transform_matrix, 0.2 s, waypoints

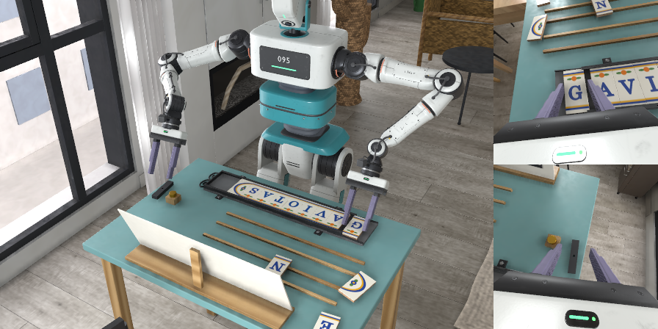R 526 -302 80, 55 5 -84, 9 -100 0, 70. L 389 401 25, 61 1 -79, 1 -100 -1, 60. Base. Camera 1783 928 1168, -71 -48 -52, -54 84 -4
right matrix: 0.833 0.092 0.546 0.526 0.076 -0.996 0.051 -0.302 0.548 -0.001 -0.836 0.080; gripper: 0.070
left matrix: 0.792 0.009 0.610 0.389 0.004 -1.000 0.010 0.401 0.610 -0.006 -0.792 0.025; gripper: 0.060
base: 0.000 0.000 0.000

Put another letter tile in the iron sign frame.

right matrix: 0.834 0.092 0.544 0.526 0.077 -0.996 0.051 -0.302 0.546 -0.001 -0.837 0.080
left matrix: 0.792 0.009 0.610 0.389 0.004 -1.000 0.010 0.375 0.610 -0.006 -0.792 0.025
